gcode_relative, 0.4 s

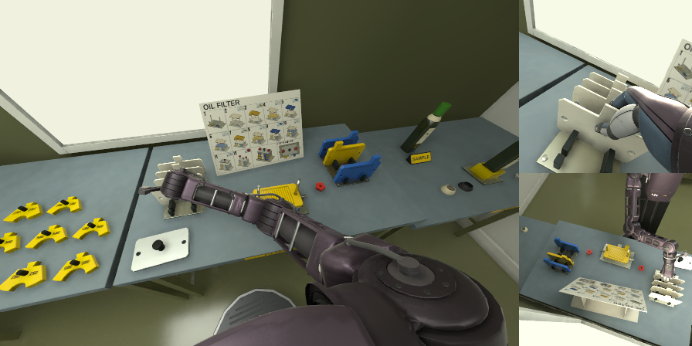R 555 130 96, 13 33 -94, 98 -18 8, 2, tips 13 31 105, 17 46 106, 3 47 105, -10 48 102, -23 49 91. Base. Head -20 50. Camera 124 -27 600, 60 -22 -77, -34 -94 0

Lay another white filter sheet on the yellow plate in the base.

G91 G1 X0.7 Y-0.7 Z16.4 A0.0 B0.0 C0.0 S0.0
M100 (thumb) 3.8 28.6 -16.1
M100 (index) -0.8 -16.6 -7.7
M100 (middle) 0.9 -5.8 -3.3
M100 (ring) 0.0 -7.5 0.1
M100 (little) 0.0 -7.8 0.0
